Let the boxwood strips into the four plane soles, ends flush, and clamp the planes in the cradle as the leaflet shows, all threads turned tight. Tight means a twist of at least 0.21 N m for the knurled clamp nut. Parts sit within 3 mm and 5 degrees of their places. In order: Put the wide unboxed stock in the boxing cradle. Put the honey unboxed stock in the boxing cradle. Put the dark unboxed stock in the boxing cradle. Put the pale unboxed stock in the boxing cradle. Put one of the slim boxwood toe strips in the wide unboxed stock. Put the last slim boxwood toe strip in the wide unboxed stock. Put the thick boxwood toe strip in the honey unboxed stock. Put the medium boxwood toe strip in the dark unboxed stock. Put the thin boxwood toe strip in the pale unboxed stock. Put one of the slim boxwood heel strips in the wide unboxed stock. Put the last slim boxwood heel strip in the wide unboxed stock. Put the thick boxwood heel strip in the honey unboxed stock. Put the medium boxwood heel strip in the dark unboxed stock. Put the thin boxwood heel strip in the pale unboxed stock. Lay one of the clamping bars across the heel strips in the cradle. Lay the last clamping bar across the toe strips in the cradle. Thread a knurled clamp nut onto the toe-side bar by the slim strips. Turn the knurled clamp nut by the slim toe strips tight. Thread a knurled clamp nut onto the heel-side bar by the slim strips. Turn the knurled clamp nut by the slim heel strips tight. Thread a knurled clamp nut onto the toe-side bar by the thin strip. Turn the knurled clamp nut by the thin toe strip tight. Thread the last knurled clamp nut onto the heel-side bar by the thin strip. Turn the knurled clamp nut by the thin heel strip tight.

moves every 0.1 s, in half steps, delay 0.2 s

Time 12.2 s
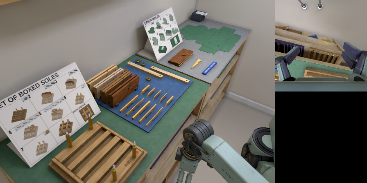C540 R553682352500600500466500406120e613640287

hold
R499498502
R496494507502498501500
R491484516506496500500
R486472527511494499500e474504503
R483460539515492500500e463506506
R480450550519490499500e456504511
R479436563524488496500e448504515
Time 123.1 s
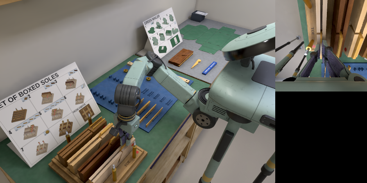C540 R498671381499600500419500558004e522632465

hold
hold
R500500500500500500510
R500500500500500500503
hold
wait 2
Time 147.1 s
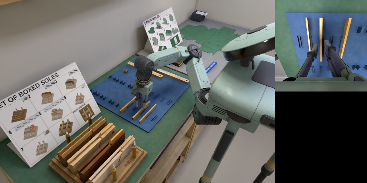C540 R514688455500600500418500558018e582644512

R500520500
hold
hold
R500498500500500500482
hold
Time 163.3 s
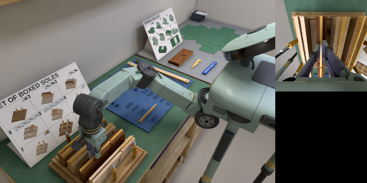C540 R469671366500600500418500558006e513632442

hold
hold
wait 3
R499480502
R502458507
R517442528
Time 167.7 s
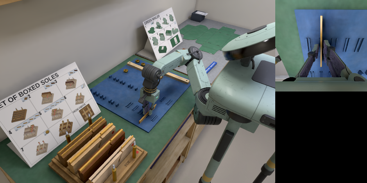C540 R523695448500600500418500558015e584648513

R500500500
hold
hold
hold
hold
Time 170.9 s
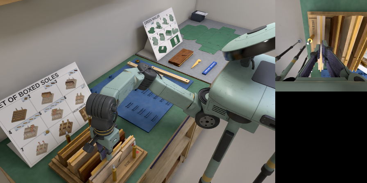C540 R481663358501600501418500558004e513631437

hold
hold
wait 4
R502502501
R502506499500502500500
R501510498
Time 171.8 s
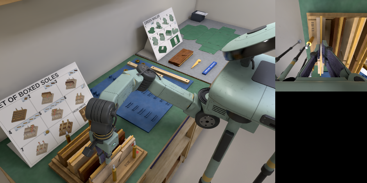C540 R480666358500600500418500558004e512632438

R500512500
R500512500
R500512500
R500512500
R500510500
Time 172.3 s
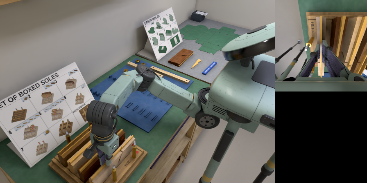C540 R481669357500600500419500558004e512633438

R500508500
hold
hold
R500500500
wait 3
R500500500500500500510
R500500500500500500503
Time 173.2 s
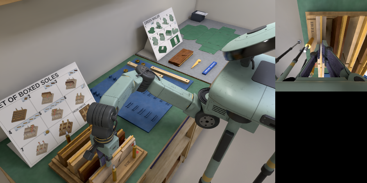C540 R481671357500600500419500558004e511634439

hold
hold
hold
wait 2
R500478500
R502456507500502500500
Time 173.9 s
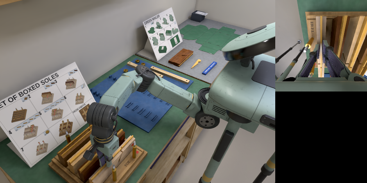C540 R481671357500600500419500558008e511634439

R506440531500506500500
R510442561500514500538
R515466587500520500500
R521494605500524500500
R521512612500526500500
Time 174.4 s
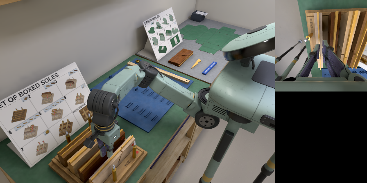C540 R482660364500600500422500562008e515629442

R519514611501526498500
R519514611501524498500
R521514612501526498500
R522514614501526498500
R521514612501524498500e556522582
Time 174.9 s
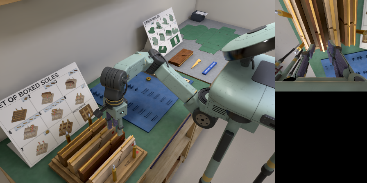C540 R487661392499600500438500578045e525629469

R521516612501526498500
R520516614502526499500
R520514614502526499500
R521514612501526498500
R520514609501526498500
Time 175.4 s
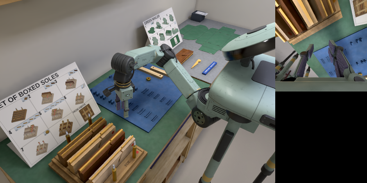C540 R493665422499600499458500591046e542634491

R520514614501526498500
R521512612502524501500e589502537
R521514612502524501500e593498532
R521514610502526499500
R520514609501526498500
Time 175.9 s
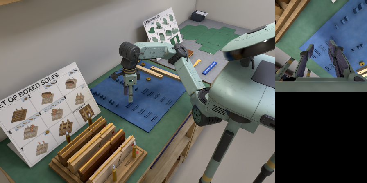C540 R498668452500600499480501598046e564639506

R520514609500524500500e578494511
R520512609500524500500e576486504
R521510610502526501500e561500504
R519514611502526501500
R521514612502526499500
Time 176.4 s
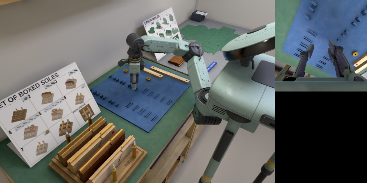C540 R504672481500600499503501600046e584639510

R521512610502524499500
R521514612502524501500
R518514613502526501500
R518514613502526501500
R520514609502526501500
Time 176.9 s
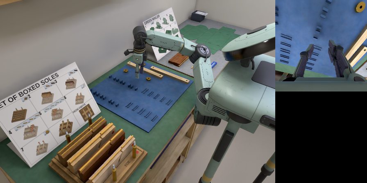C540 R509675510500600500526500597046e595643512

R520514607502526501500
R518512609502524501500
R515512602502522501500
R515512589502520501500
R510520563502514501500
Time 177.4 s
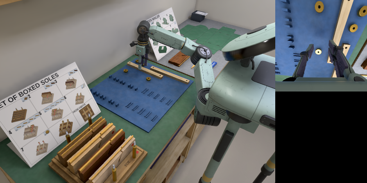C540 R515679540500600499548501588046e596646513

R505526543502510501500
R499526518
R498520506
R500510500
hold
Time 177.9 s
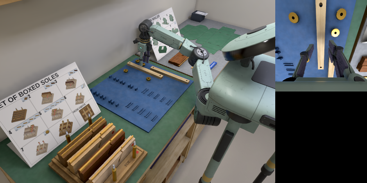C540 R517684555500600499558501582046e594649514

hold
hold
hold
R496512499
R494526500
R496536501
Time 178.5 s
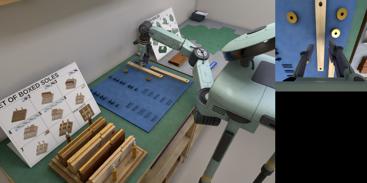C540 R517686555500600500558500582046e594649514

R498536499
R500534500
R500528500
R500518500
hold
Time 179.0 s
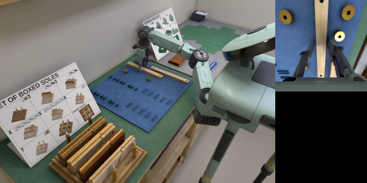C540 R516695555500600500558500582046e595653515

hold
R500500500502500501473
hold
hold
hold
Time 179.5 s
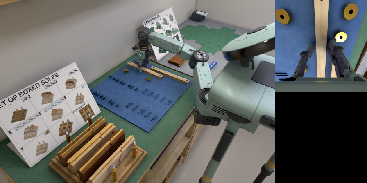C540 R516696555500600501558500582045e596654515

hold
hold
hold
hold
R499478498
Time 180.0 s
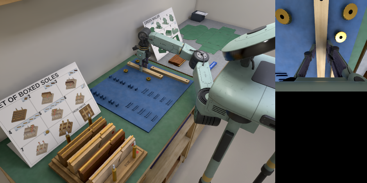C540 R517696555500600501558500582030e596654515

R498454493
R492434471
R483430443
R473446418
R469466402499500498500
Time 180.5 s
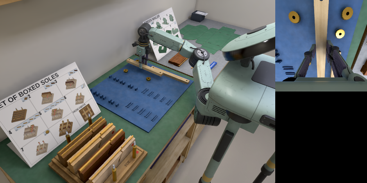C540 R515686551499600501558500582030e595650514

R468480398e490490497
R467480395
R467480393
R465480393
R465482393
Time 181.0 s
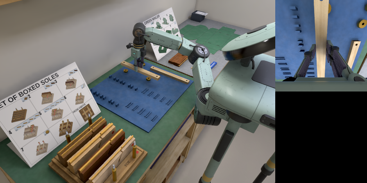C540 R507678525500600501558499582030e593644513

R465482393
R467480395
R467480395
R467480395
R467480395
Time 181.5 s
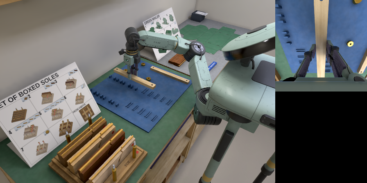C540 R498673497501600501558499582030e585638510

R467480393
R467480393
R467480395e437482472
R465480395e424502475
R465480395e421502470
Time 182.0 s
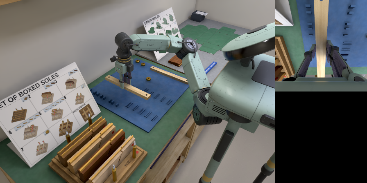C540 R490668469501600501558499582030e571630504

R467482395e428488459
R469480396e427492457
R469480396499500502500e420504453
R465482395e424498444
R465482395
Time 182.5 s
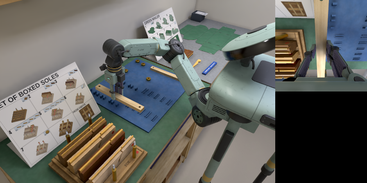C540 R481662441501600501558499582030e551629494

R469478396
R469480396e430504429
R467480395e428510422
R465482395e441500415
R467480395e453488408
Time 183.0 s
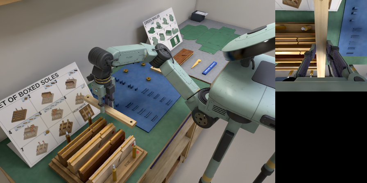C540 R472657414501600500558499582030e533627477

R469480396e458490403
R468482398
R468482398
R469488408
R476498423
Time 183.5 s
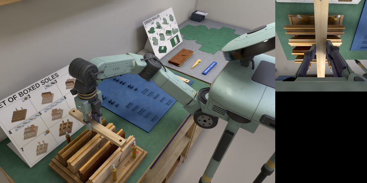C540 R463653386501600501558499581030e519626451

R483520450
R489536472
R494534492
R498522499
R501510502
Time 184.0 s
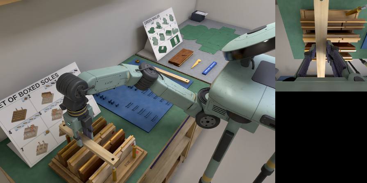C540 R459656371500600501558499582030e514628434

hold
hold
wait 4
R500502500
R501504498
R502508499
